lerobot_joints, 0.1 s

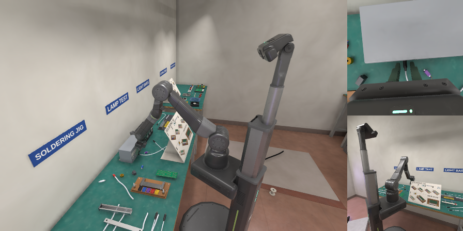R joints -29 59 85 1 16 -2, 606 225 842, 29 17 -94, 49 -87 0, 26. Torso joints 528. Base. Camera -329 800 1666, 62 -65 -43, -73 -69 -1
{"j1.pos": -28.5, "j2.pos": 58.6, "j3.pos": 85.4, "j4.pos": 1.4, "j5.pos": 16.4, "j6.pos": -2.4, "grip.pos": 24, "t1.pos": 528.0, "forward.pos": 0.0, "left.pos": 0.0, "turn_left.pos": 0.0}

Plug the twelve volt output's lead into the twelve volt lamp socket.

{"j1.pos": -27.8, "j2.pos": 55.6, "j3.pos": 86.5, "j4.pos": 0.9, "j5.pos": 18.3, "j6.pos": -1.6, "grip.pos": 24, "t1.pos": 527.9, "forward.pos": 0.0, "left.pos": 0.0, "turn_left.pos": 0.0}
